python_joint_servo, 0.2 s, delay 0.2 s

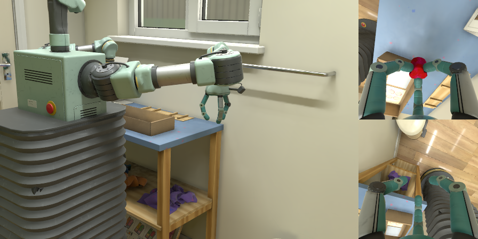R joints 115 69 -108 110 -117 113 18, 423 -391 125, -1 0 -100, -97 26 1, 52, tips 0 -35 147, 30 17 147, -29 17 147. L joints 92 48 -83 94 -130 122 53, 523 286 107, 0 0 -100, 67 75 0, 23, tips 0 20 133, 17 -10 133, -17 -10 133. Torso joints 262. Base. Camera -788 -1073 483, 79 56 -26, 58 -81 2
right.servo_j([2.013, 1.198, -1.887, 1.918, -2.036, 1.969, 0.312])
right.gripper.move(0.052)
right.move_thumb(0.000, -0.035, 0.147)
right.move_index(0.030, 0.017, 0.147)
right.move_middle(-0.029, 0.017, 0.147)
left.servo_j([1.613, 0.830, -1.447, 1.638, -2.265, 2.131, 0.920])
left.gripper.move(0.023)
left.move_thumb(0.000, 0.020, 0.133)
left.move_index(0.017, -0.010, 0.133)
left.move_middle(-0.017, -0.010, 0.133)
torso.move(0.262)
base.move(0.000, 0.000, 0.000)

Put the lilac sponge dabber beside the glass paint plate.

right.move_index(0.029, 0.017, 0.147)
left.servo_j([1.612, 0.981, -1.550, 1.406, -2.219, 1.991, 0.349])
left.gripper.move(0.020)
left.move_thumb(0.000, 0.018, 0.132)
left.move_index(0.015, -0.009, 0.132)
left.move_middle(-0.014, -0.008, 0.132)
